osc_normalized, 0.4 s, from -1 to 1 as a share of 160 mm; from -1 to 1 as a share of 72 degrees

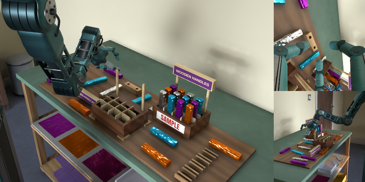R 373 458 174, 69 26 -68, 71 -42 57, 51, tips 0 -34 153, 29 17 152, -30 17 152. Base. Camera 141 -757 834, 23 81 -55, 97 -26 2

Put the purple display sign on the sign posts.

[-0.339, -0.101, -0.173, 0.079, 0.291, -0.370, 0.30, 0.000, 0.000, 0.000, 0.000, 0.000, 0.000, 0.000, 0.000, 0.000, 0.000, 0.000, 0.000]
